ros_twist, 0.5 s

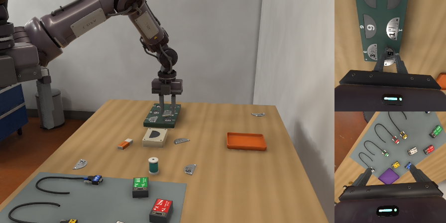R 436 81 298, 0 0 -100, 0 100 0, 110. L 58 717 55, 0 0 -100, 77 63 0, 31. Base. Camera 906 -12 487, -71 61 -36, 66 76 -2

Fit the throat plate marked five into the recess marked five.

right_twist: {linear: {x: -0.001, y: 0.001, z: 0.000}, angular: {x: 0.00, y: 0.00, z: 0.00}}
right_gripper: {position: 0.110}
left_twist: {linear: {x: -0.001, y: -0.001, z: -0.042}, angular: {x: -0.12, y: -0.22, z: 0.02}}
left_gripper: {position: 0.025}
cmd_vel: {linear: {x: 0.000, y: 0.000}, angular: {z: 0.000}}
